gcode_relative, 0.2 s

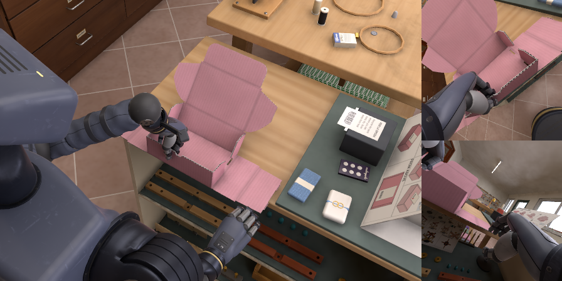R 399 -205 805, 72 -1 -70, 69 -13 71, 40, tips 15 20 124, 21 74 125, 4 75 125, -13 75 121, -27 77 109. L 459 37 851, -24 3 -97, -96 12 24, 0, tips 15 -39 124, 21 -51 126, 4 -51 125, -13 -49 121, -27 -48 109. Base. Camera -100 -395 1800, 54 30 -78, 52 -86 3

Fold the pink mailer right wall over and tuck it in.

T1 G91 G1 X-3.3 Y2.4 Z-25.2 A-0.5 B-6.5 C-1.3 S39.5
